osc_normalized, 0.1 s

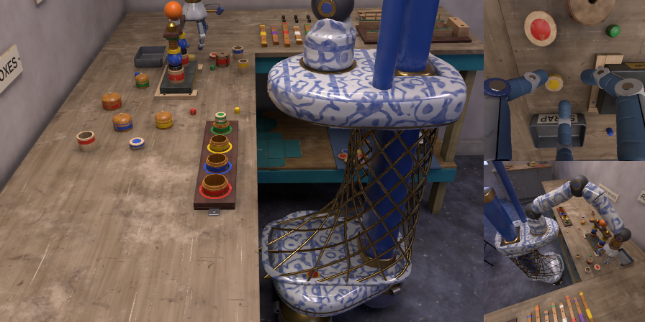R 476 -368 911, 0 2 -100, 50 87 2, 47, tips 0 -32 146, 27 16 147, -27 16 146. Base. Camera 261 1313 1517, 3 -83 -55, -100 -2 -2

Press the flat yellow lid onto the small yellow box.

[0.049, -0.028, -0.049, 0.000, 0.000, 0.000, 0.34, 0.000, 0.000, 0.000, 0.000, 0.000, 0.000, 0.000, 0.000, 0.000, 0.000, 0.000, 0.000]
